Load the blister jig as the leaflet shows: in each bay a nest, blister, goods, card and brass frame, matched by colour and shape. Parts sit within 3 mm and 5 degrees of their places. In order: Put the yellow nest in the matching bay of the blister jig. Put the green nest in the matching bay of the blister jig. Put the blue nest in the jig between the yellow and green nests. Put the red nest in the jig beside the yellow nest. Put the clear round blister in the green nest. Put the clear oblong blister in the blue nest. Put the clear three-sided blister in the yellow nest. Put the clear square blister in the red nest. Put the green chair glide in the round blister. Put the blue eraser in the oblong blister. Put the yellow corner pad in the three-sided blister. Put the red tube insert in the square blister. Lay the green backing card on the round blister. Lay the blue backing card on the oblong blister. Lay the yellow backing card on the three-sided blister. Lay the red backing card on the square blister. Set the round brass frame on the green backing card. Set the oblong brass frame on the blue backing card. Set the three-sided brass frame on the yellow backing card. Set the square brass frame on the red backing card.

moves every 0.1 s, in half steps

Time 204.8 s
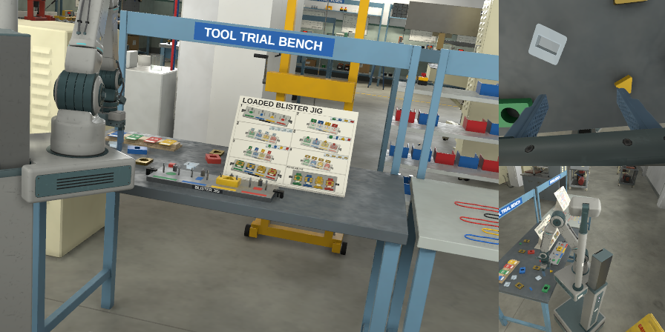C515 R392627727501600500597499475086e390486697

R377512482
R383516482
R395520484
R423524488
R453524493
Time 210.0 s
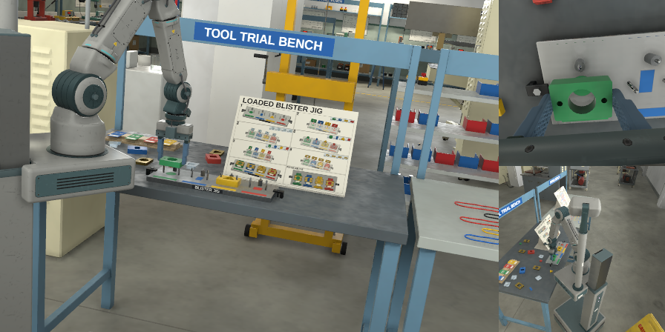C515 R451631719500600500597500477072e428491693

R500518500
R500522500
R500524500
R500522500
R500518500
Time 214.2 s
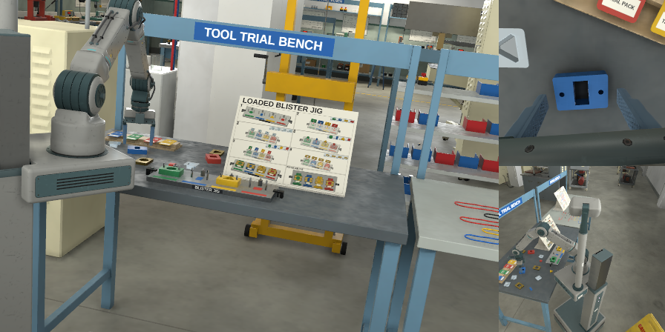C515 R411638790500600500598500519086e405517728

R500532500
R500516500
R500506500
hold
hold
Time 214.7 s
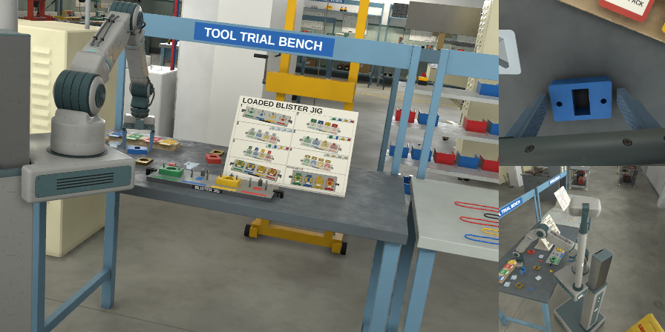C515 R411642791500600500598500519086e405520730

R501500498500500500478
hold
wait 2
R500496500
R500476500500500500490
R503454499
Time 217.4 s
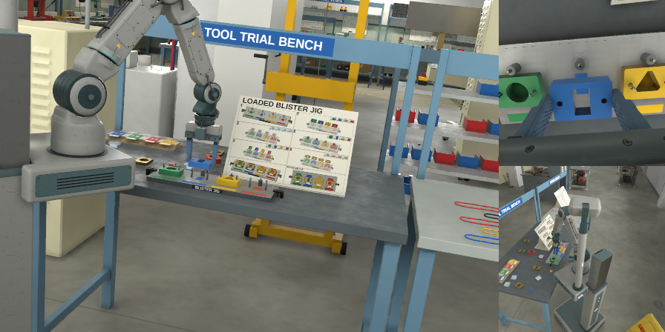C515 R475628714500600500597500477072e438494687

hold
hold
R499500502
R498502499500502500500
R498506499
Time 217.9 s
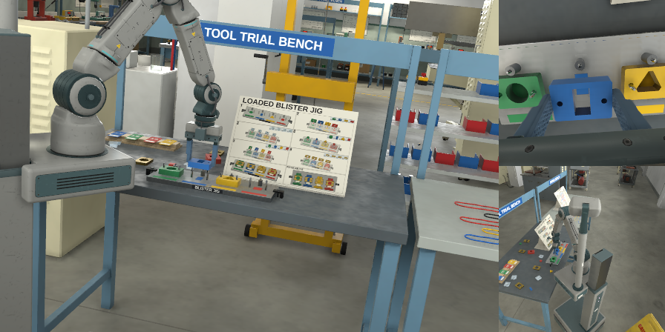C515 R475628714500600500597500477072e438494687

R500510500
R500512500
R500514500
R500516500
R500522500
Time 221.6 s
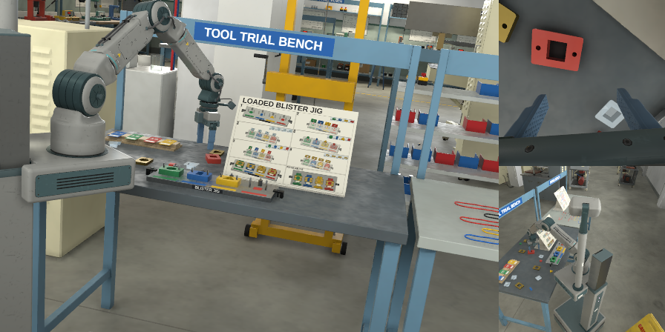C515 R476628776500600499542499409086e427517722

R550524583503544499500
R536530558503532499500
R523530530502520501500
R511520511502510501500
hold
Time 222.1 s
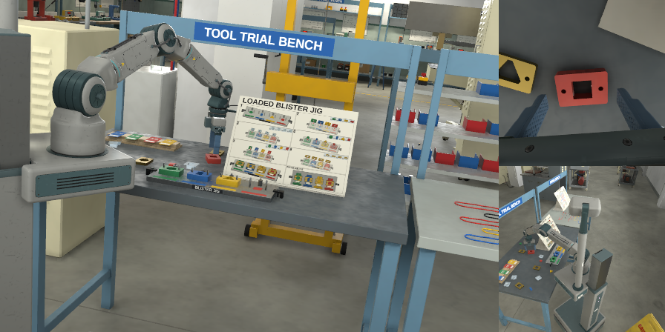C515 R483634787499600500521500402086e432534729

R502500501501500498500
hold
R500502500
R501516498
R501532498
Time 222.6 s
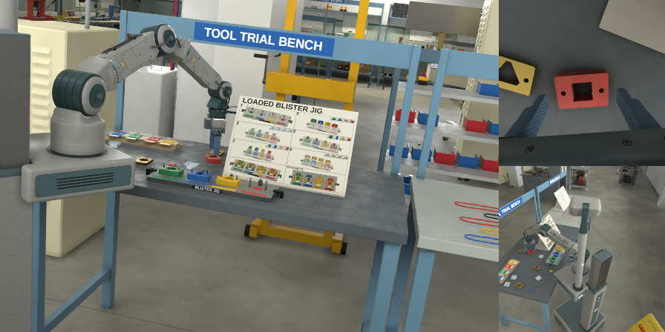C515 R483636787500600500521500402086e432535729

R503538499
R503530499
R501516498
R500506500
hold
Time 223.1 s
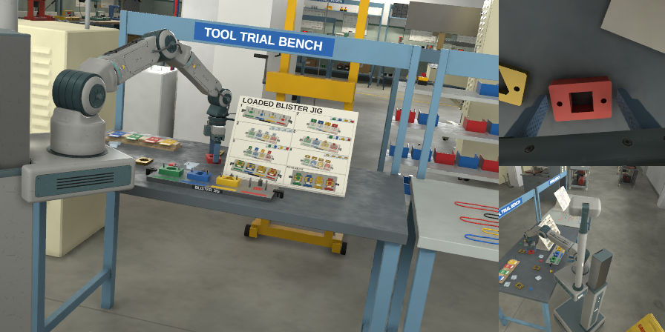C515 R483642787500600500521500402086e433539730

hold
R500498500500500500478
hold
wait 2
R500496500
R500476500e492488499
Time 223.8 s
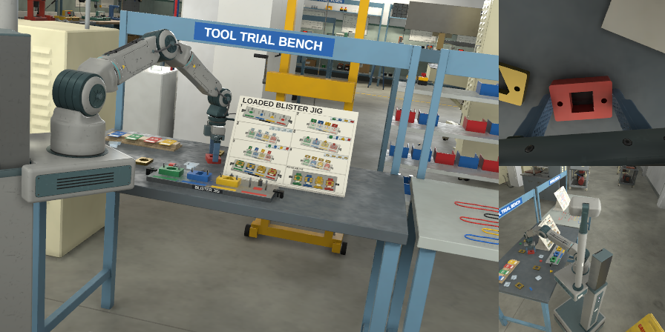C515 R483642787500600500521500402072e433539730

R500454496e488470493
R495444474500496500500e485446484
R487448448500488500500
R481456414500478500500
R476464386500470500500
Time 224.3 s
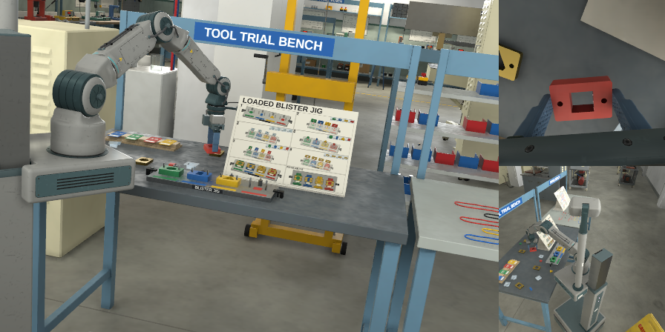C515 R481630777501600501530500405072e429522724

R476472371499462502500
R479476368497458501500
R491480369498458499500
R507482368500458500500
R533484371499456502500
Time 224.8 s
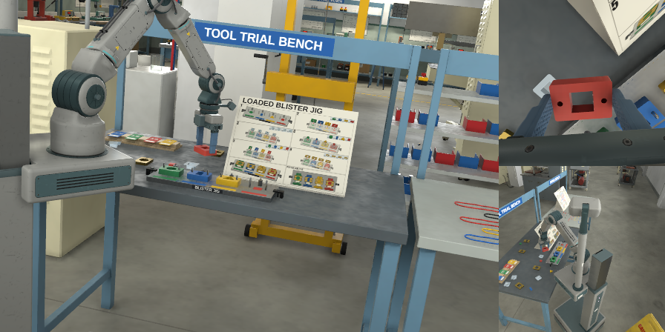C515 R477624742501600501563500422072e430500704

R557488382497456501500
R581492398498458499500
R599494411500458500500
R612498422500458500500
R617502433500460500500
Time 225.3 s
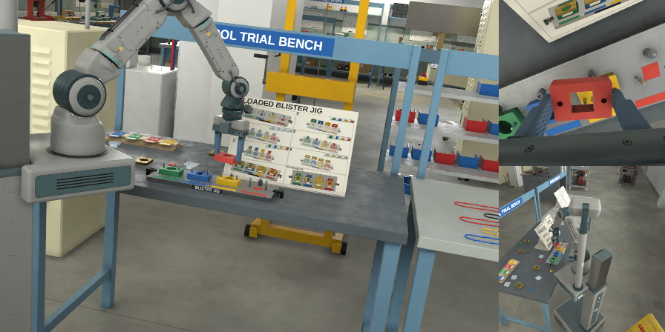C515 R500622715500600500588500453072e446499688

R612508440500462500500
R604516445501468498500
R575526460501480498500
R543528476501490498500
R516518491
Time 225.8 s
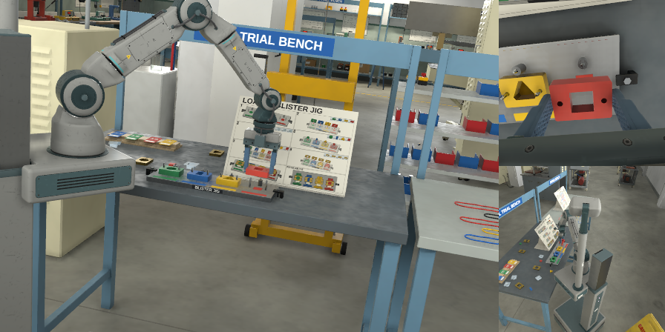C515 R523627703500600500597500476072e461509680

R503506499500498500500
R500500500
hold
hold
hold
R499502502
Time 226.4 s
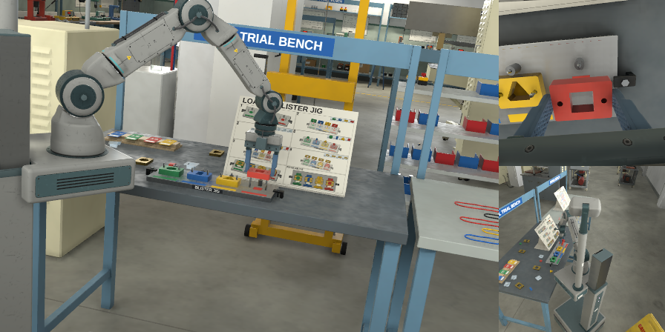C515 R523628702500600500597500477072e462510679

R499506502500498500500
R500510500
R500510500
R500512500
R500518500
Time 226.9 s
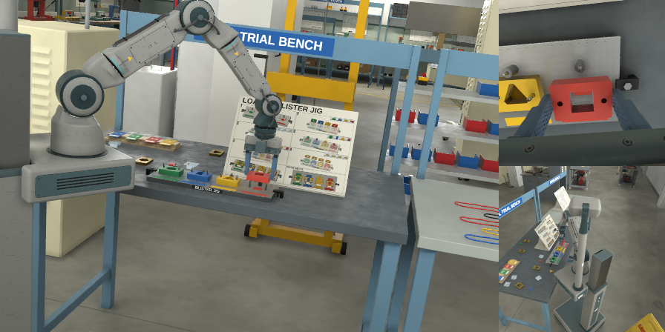C515 R523631703500600500597500477072e463512680

R500524500
R500526500
R500522500
R500518500
R500512500
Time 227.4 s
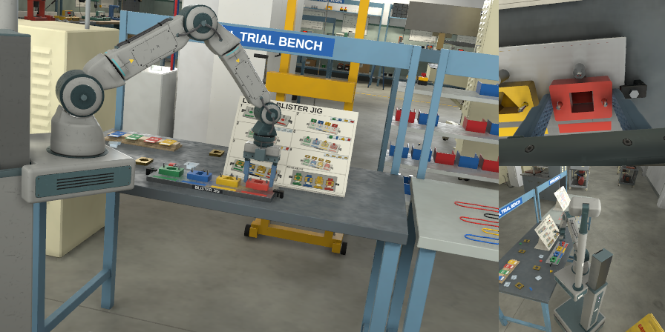C515 R523637703500600500597500477072e465515681

R500508500
R500506500
hold
hold
R500502500500500500510
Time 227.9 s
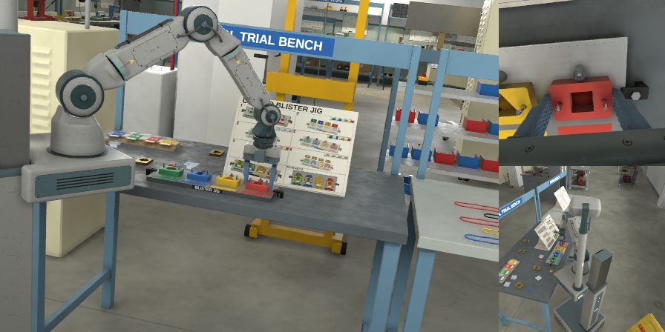C515 R523638703500600500597500477072e466516681

R500502500500500500507
hold
hold
hold
hold
R500476500e488486504
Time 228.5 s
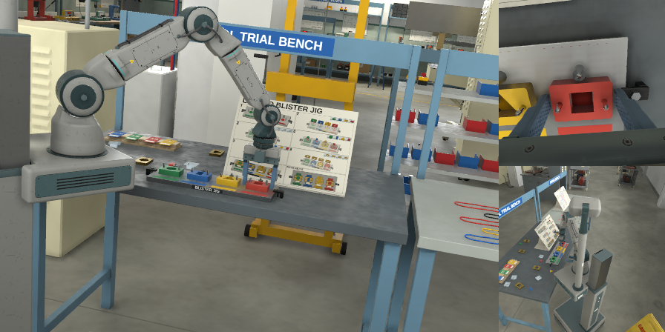C515 R523638703500600500597500477079e466516681

R497454501
R486450510
R470464519500500500481
R443474538
R417482556500498500500
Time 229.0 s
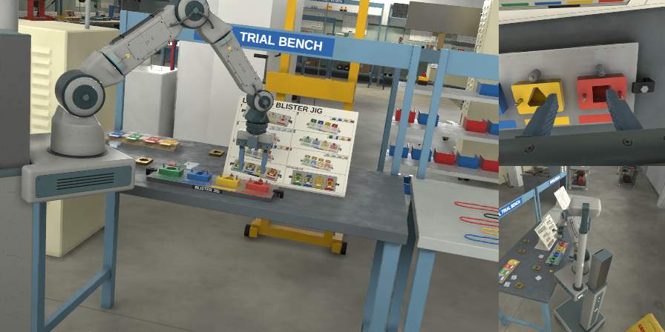C515 R514628709500600500597500477060e458508683

R398488567500496500500
R392492571
R392494573499496502500
R392494573499494502500
R392496573
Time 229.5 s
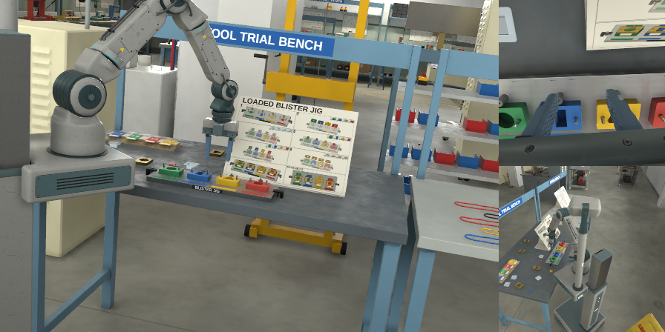C515 R485626728500600500598500481060e443500692

R390496570500496500500
R392498571500494500500
R392498573
R392498573499496502500
R390500570500494500500
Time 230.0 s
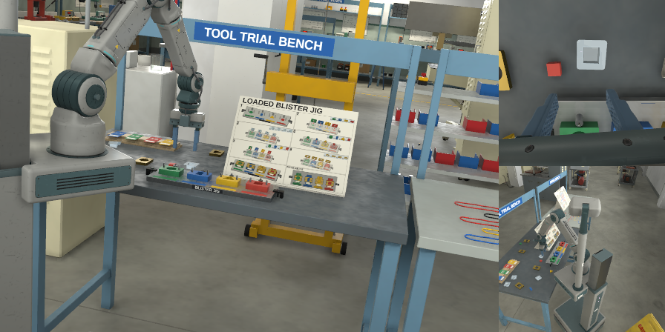C515 R456625747500600500599500485060e427497702

R390500570500494500500e434504539
R390500570
R392500573500496500500
R394500571500494500500
R392502571
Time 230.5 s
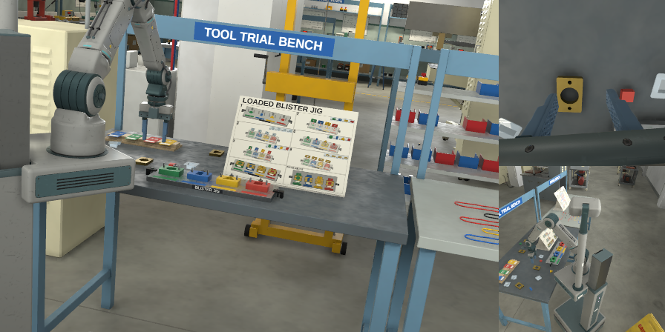C515 R427625767501600499599499490060e409499712

R392502571502496501500
R392502573502494501500
R392504571
R392506571500496500500
R392506571500494500500
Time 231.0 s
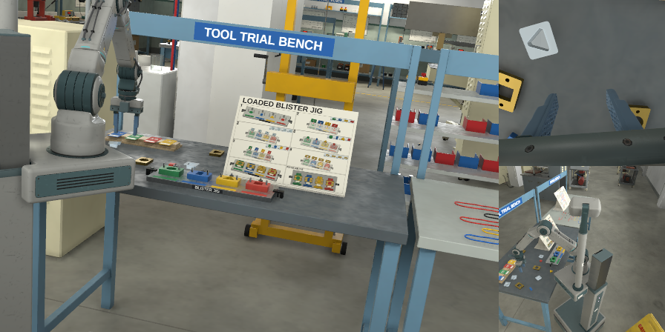C515 R398626786501600500600499494060e394507721

R392508571
R392510571502496501500
R398514568
R409520562
R433524543499498502500
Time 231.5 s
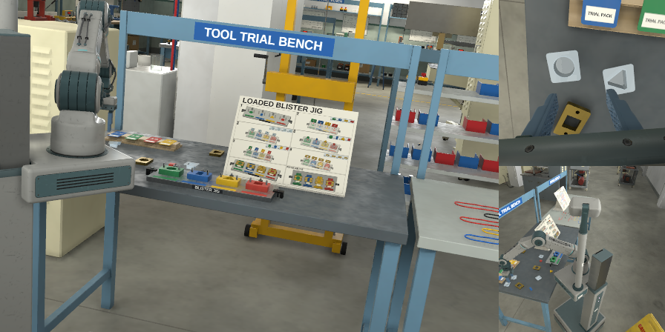C515 R371631804501600500600499497060e380521730

R458524527
R482514513
hold
R500500500
hold
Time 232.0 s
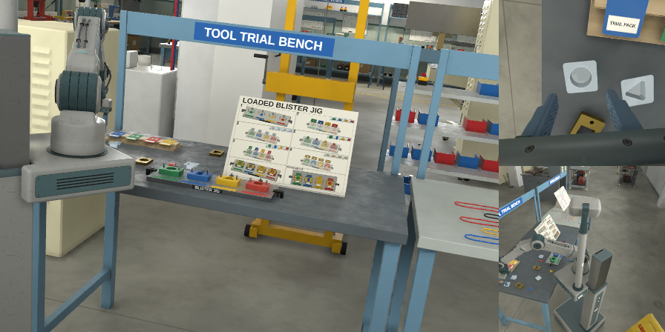C515 R367633806500600500600500497060e377527733

R502504501
R502516501500498500500
R502532501
R501538503500498500500
R501532503
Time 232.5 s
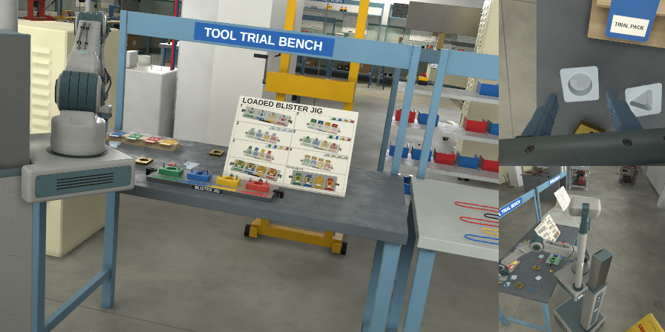C515 R367640807500600499600500499060e377531735

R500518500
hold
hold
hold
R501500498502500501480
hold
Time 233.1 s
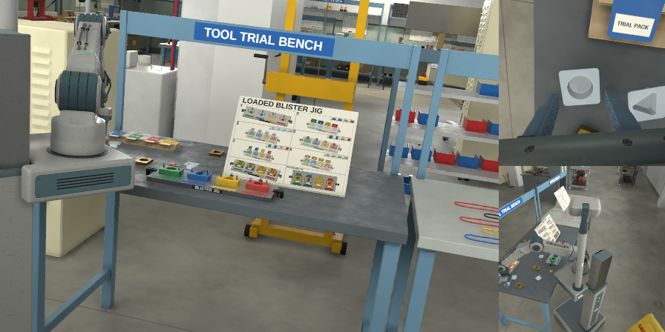C515 R367641806500600500600500499045e377532735

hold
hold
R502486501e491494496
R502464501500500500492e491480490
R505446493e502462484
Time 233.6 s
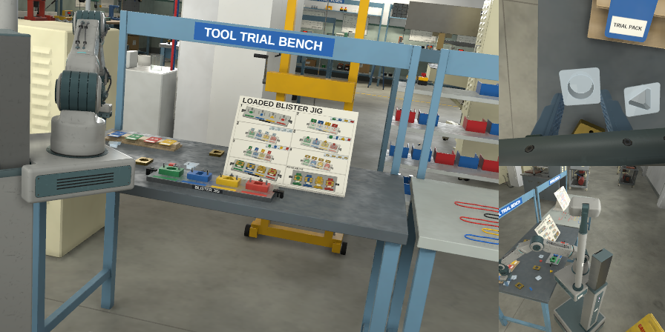C515 R367636807500600501600500499045e376530734

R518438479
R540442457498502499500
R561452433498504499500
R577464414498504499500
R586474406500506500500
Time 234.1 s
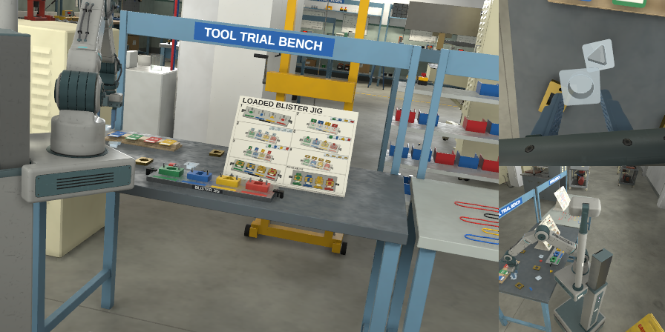C515 R382624791500600500600500496045e383511724

R587484404500508500500
R587490404498508499500
R589494405498506499500
R590496403498506499500
R590498403498508499500
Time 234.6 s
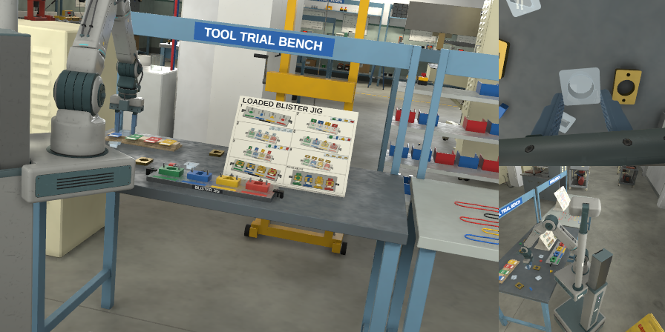C515 R406622765500600500599500489045e396496711

R587500404500508500500
R587500404500508500500
R590500403500508500500
R589502405498506499500
R589506405498506499500
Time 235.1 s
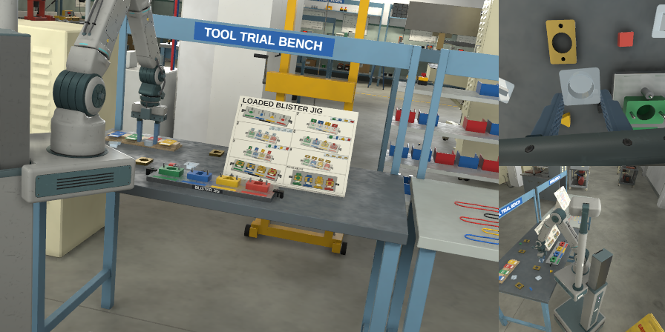C515 R429622739500600500598500482045e409488698

R589508405500508500500
R587510404500508500500
R576514415
R561520433499502497500
R540530457499502497500
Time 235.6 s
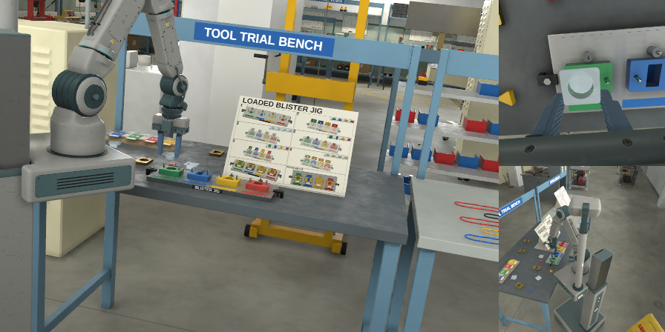C515 R449626717500600500597500478045e423487689

R518538481500502500500
R506532496
R502516501
hold
hold
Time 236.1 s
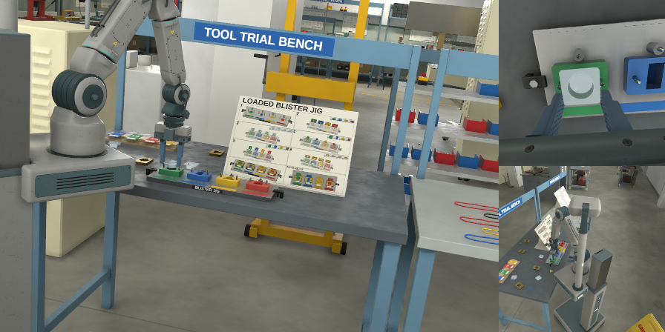C515 R451631716500600500597500477045e428491692

R499502497
R499504497
R499506497
R500510500
R500512500
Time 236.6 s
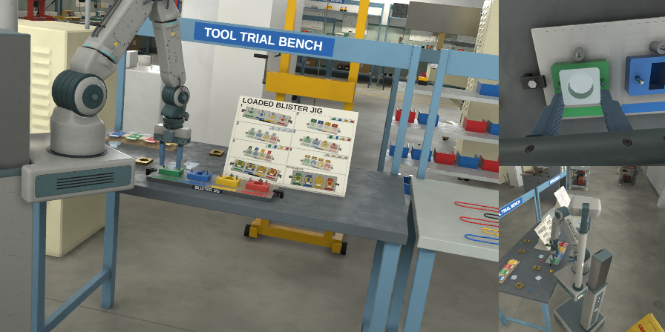C515 R450633715500600500597500477045e429492693

R500512500
R500510500
R500506500
R500506500
R500506500
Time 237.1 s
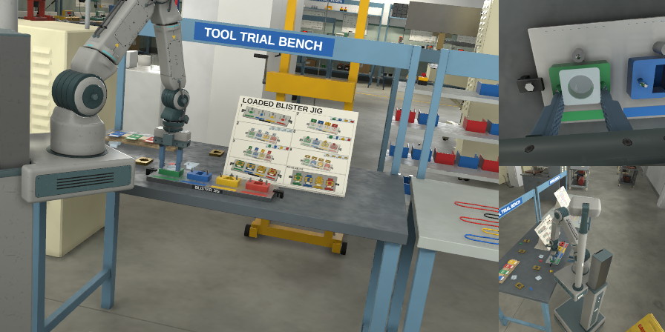C515 R450636715500600500597500477045e430493694

hold
hold
R500500500500500500510
R500500500500500500508
hold
hold
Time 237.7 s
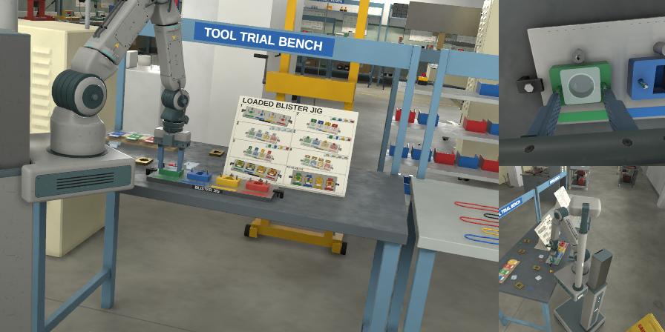C515 R450636715500600500597500477053e431494695

hold
hold
R500478500
R495458502500498500500
R474454512500490500500
R447464523500478500507e445474494
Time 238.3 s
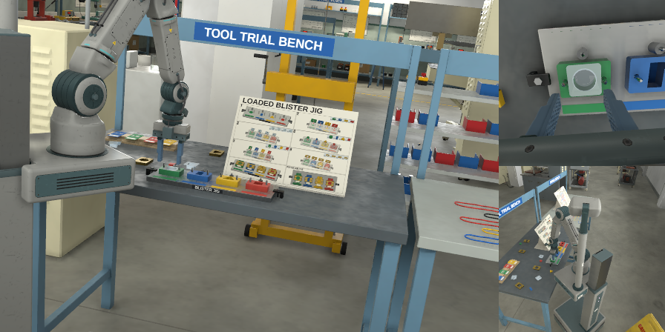C515 R448629716500600500598500480053e425489691

R417476539500464500500e436480506
R392484549500454500500
R382492554500448500500
R381496556500448500500
R381502556500448500500
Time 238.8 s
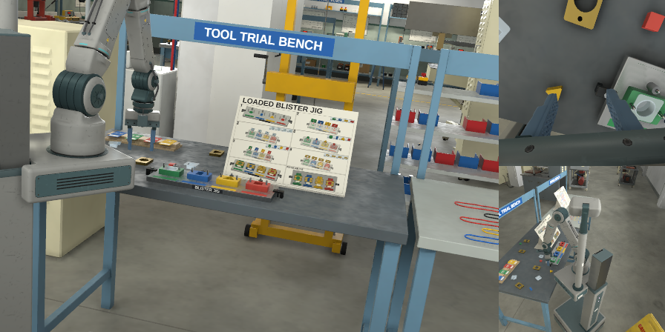C515 R421625729500600500598500521060e408486695

R382508554500448500500
R387516552500448500500
R400526546500450500500
R428532533499462502500
R459534519501474503500
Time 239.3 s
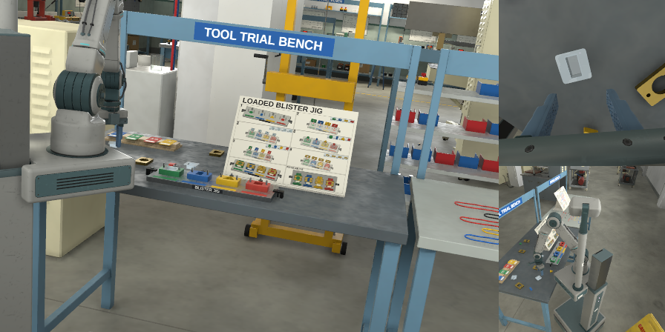C515 R393630742501600500579500562060e396492705

R485522507
R497508501500496500500
hold
hold
hold
hold
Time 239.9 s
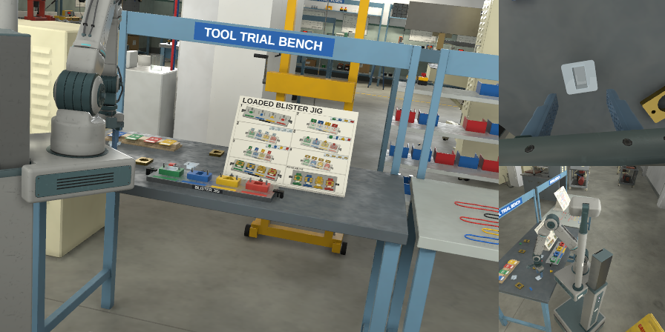C515 R391633743500600500575500566060e395494708

R500516500502492501500
R499534502502486501500
R499538502500488500500
R499532502
R500518500500498500500
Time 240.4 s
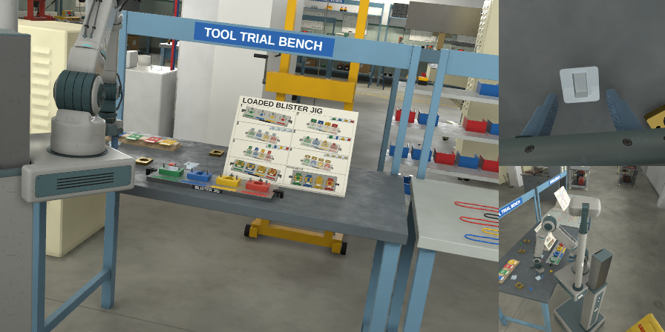C515 R391640743500600500569500572060e395499714

hold
hold
hold
R500500500500500500480
hold
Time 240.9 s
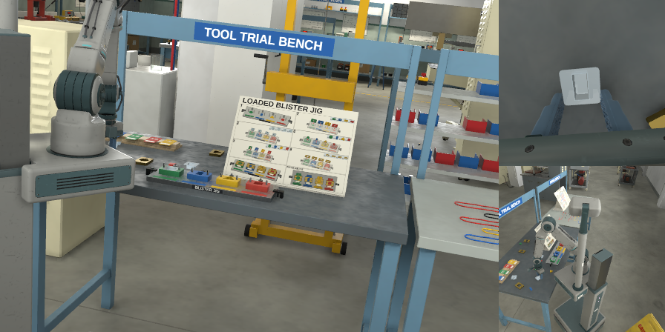C515 R391641743500600500569500572045e395499714

hold
hold
R500488500500500500492
R500466500
R508446496500502500500
R521434491500506500500
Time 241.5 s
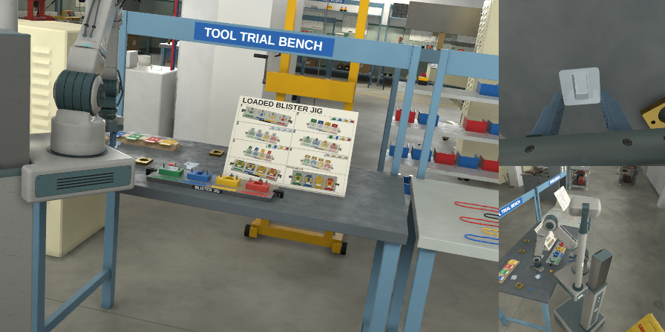C515 R392635743500600500570500572045e396495709

R546436481500514500500
R576448469500526500500
R600462461500536500500
R612474457500540500500
R616484454498542499500
